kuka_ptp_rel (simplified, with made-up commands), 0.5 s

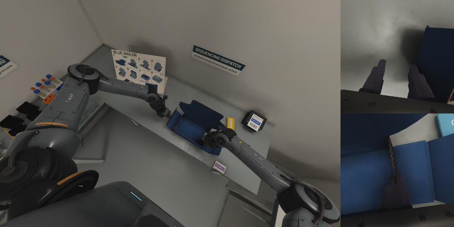R joints 63 27 -101 89 -55 -36 -36, 470 -108 860, 27 2 -96, 1 -100 -1, 2. L joints 72 45 -113 93 -40 -9 -46, 460 216 870, 11 -24 -96, 0 -97 24, 45. Torso joints 558. Base. Camera 209 30 1667, 33 20 -92, 53 -85 0

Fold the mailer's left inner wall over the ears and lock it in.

R: PTP_REL {A1 0.08, A2 0.14, A3 0.05, A4 0.23, A5 -0.20, A6 -0.02, A7 0.13}
R: GRIP(0.0)
L: PTP_REL {A1 -5.68, A2 4.55, A3 3.06, A4 2.80, A5 15.72, A6 7.23, A7 -3.09}
L: GRIP(44.8)
SET_torso({t1 -1.1})
